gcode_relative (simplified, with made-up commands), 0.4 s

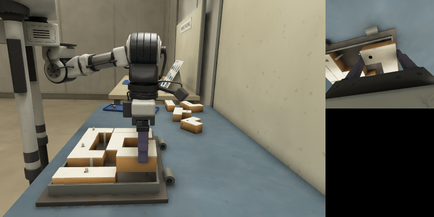R 402 -575 101, 0 1 -100, -35 -94 -1, 88. Base. Camera 243 -1010 316, 42 87 -25, 91 -42 3

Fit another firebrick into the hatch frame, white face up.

G91 G1 X-0.7 Y0.8 Z-9.1 A0.0 B0.0 C0.0 S77.9
